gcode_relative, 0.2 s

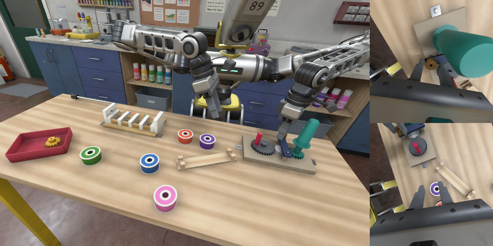R 406 -61 143, 11 43 -90, 97 -24 0, 34. L 383 183 68, 0 0 -100, 80 -60 0, 35. Base. Camera 890 -120 411, -83 -7 -56, -12 99 5

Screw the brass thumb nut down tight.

T2 G91 G1 X0.6 Y-0.6 Z-0.2 A0.0 B0.0 C23.1 S35.8
